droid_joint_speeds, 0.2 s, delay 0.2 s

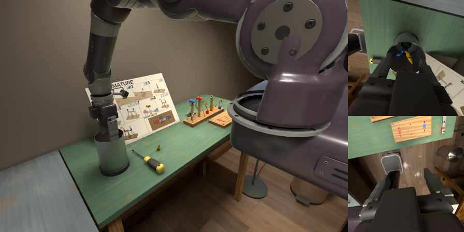R joints 26 7 11 122 0 39 -26, 331 -323 350, 0 0 -100, 0 -100 0, 94. L joints 9 64 2 77 -3 37 84, 550 273 146, 0 4 -100, 100 0 0, 75. Torso joints 890. Base. Camera -14 450 466, 68 -59 -43, -67 -74 -4

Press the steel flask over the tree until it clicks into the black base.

[0.00, 0.00, 0.00, 0.00, 0.00, 0.00, 0.00, 0.00, 0.02, 0.05, 0.00, -0.04, 0.03, -0.01, -0.05, 0.09, 0.000, 0.000, 0.000, 0.00]
